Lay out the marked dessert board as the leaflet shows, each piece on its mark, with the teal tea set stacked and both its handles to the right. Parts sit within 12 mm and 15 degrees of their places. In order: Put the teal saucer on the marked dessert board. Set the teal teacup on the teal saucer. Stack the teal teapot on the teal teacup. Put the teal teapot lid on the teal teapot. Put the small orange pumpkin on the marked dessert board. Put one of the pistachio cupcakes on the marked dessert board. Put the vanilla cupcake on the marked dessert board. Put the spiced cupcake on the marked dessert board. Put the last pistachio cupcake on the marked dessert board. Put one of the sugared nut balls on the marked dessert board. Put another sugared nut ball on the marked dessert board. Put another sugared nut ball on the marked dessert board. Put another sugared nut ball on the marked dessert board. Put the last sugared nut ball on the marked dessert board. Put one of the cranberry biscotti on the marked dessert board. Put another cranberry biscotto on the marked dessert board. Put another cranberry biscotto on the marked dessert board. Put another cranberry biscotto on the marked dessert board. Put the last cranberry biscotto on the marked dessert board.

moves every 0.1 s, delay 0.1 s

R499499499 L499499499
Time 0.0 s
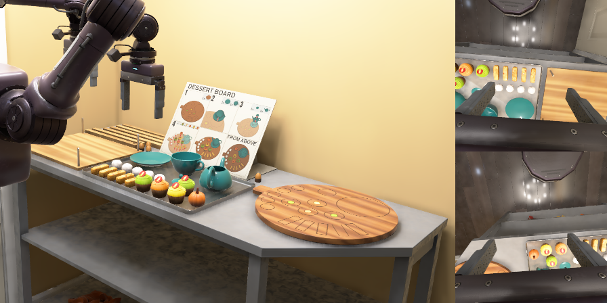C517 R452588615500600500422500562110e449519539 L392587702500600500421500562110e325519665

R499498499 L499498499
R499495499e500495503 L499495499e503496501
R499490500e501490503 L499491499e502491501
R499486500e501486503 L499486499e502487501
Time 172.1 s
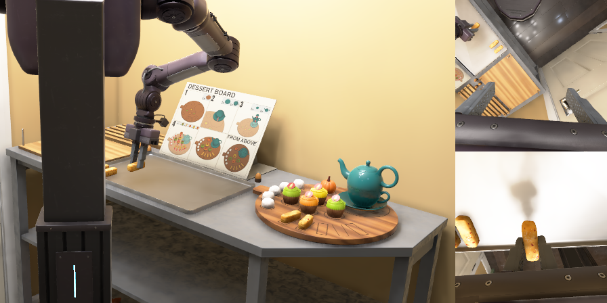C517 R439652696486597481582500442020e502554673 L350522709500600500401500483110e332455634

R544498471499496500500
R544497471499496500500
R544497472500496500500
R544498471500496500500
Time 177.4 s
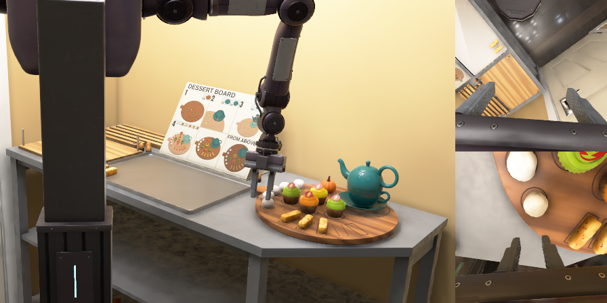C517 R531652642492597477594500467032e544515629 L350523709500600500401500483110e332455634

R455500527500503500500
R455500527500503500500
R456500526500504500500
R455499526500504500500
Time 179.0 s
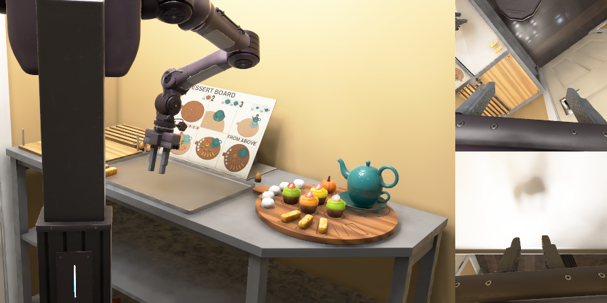C517 R451652690487597480585500447032e514550667 L350523709500600500401500483110e332455634

R456500526500504500500
R456499527501503500500
R456499527501504500500
R457501526500504500500
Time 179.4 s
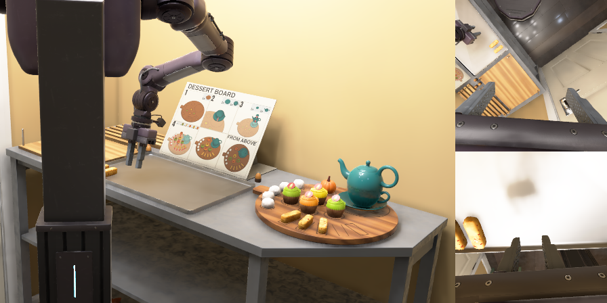C517 R431653702486597480582500442032e495554676 L349523709500600500401500483110e332455634

R459502524500503500500
R468505519501502500500
R478508512501502500500
R490505506
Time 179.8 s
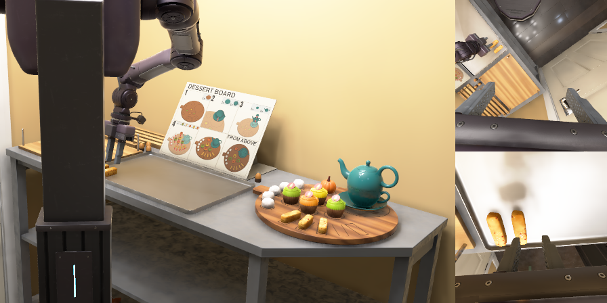C517 R414654712485597480579500438032e473555681 L349523709500600500401500483110e332455634

hold
R501499499
hold
R501501498
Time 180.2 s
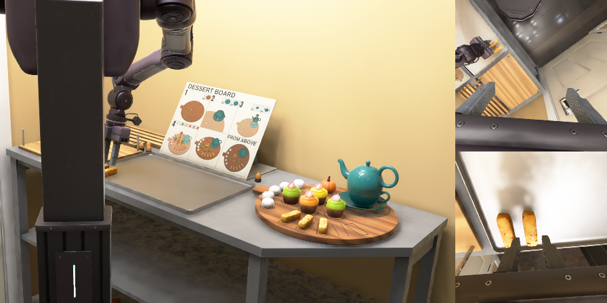C517 R410656714485597481578500437032e468555681 L349523709500600500401500483110e332455634

R501511498
R501520498500499500484
R501519499
R500512499
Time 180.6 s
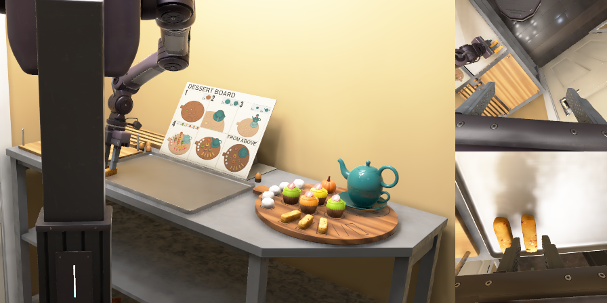C517 R410661714485597481578500438032e464556680 L349523709500600500401500483110e332455634

R501506498
R501503498
R501503498
R501503498500501500495
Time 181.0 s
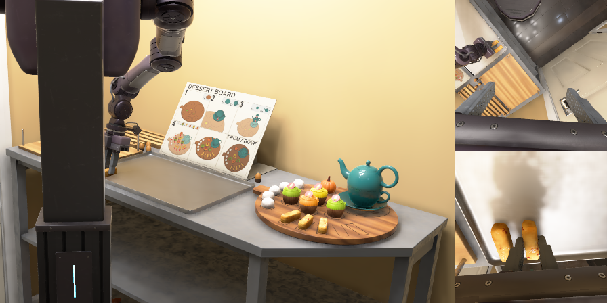C517 R410664715485597481578500438021e460557679 L349522709500600500401500483110e332455634

hold
hold
R503489497
R507477495501500500500
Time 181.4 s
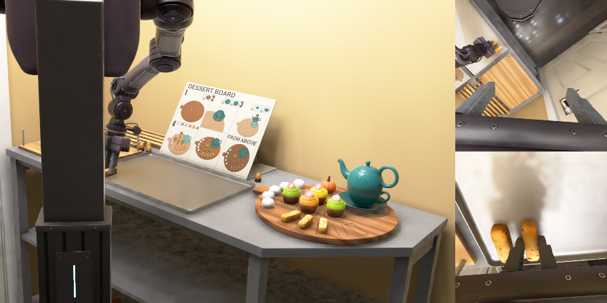C517 R410664715485597481578500438020e460557679 L349523709500600500401500483110e332455634

R519472488500498500500
R533474479500496500500e552492501
R542482474500495500500
R545490472499494501500
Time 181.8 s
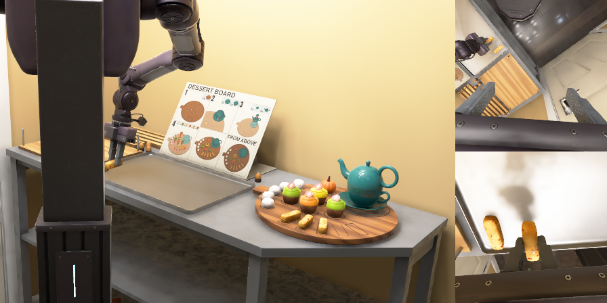C517 R418654710486597482580500440020e480555681 L349523709500600500401500483110e332455634

R546495471499494500500
R545497472499494500500
R544497473499494500500
R545497472500494500500
